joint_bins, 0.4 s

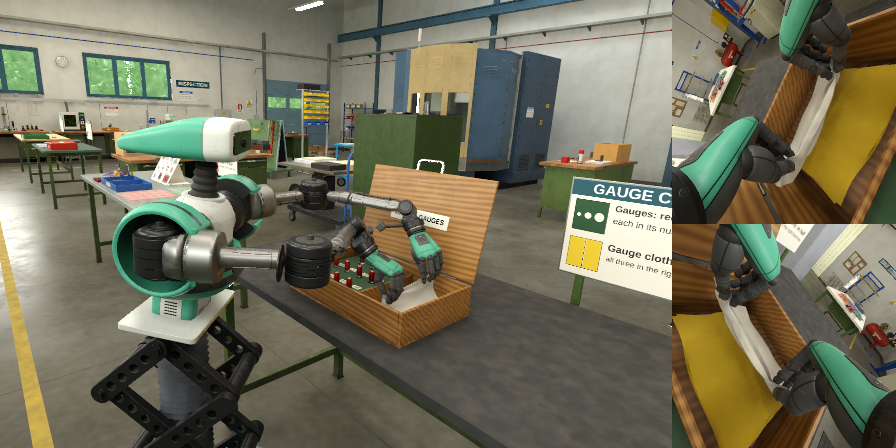R joints 95 -3 -92 80 -134 95 -84, 526 124 87, 6 -6 -100, 96 -25 8, 0, tips 15 33 124, 23 48 125, 3 49 127, -13 47 122, -27 48 110. L joints 102 51 -97 73 118 -55 -63, 634 249 102, 22 8 -97, -32 95 1, 0, tips 15 -37 126, 23 -51 126, 4 -49 127, -13 -47 122, -28 -49 110. Torso joints 228. Base. Camera 471 -978 573, -9 96 -25, 99 10 3

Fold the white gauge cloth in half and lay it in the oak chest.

124 123 125 126 127 127 134 0 128 128 128 128 128 128 128 128 128 128 128 128 128 128 128 121 137 128 136 126 132 125 0 128 128 128 128 128 128 128 128 128 128 128 128 128 128 128 128 128 128 128
